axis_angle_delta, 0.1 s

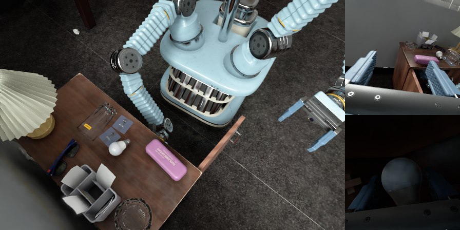R 667 53 352, 87 31 39, 37 -93 -9, 84. L 411 387 628, 92 -37 -10, -37 -93 4, 94. Camera 787 216 1184, -38 -22 -90, -54 84 2

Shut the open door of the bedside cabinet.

right position: 0.0 0.0 0.1; rotation: -0.71 0.69 -0.11 0.1; gripper: 8.4
left position: 0.0 0.0 0.1; rotation: 0.63 -0.77 -0.03 0.1
